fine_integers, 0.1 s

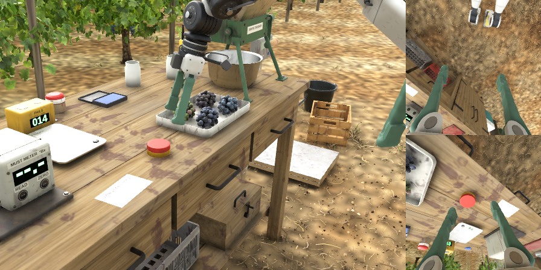R 644 -675 130, 27 1 -96, 0 100 1, 89. L 430 -61 287, 0 0 -100, 0 100 0, 124. Camera 827 334 538, -23 -88 -42, -97 24 3
64364,-67533,12975,-30,28673,80,8863,42952,-6108,28719,3,31398,-5,12400

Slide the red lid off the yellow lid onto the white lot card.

67246,-69356,9969,-27,28484,1,8862,42957,-6118,28716,5,31415,-1,12400
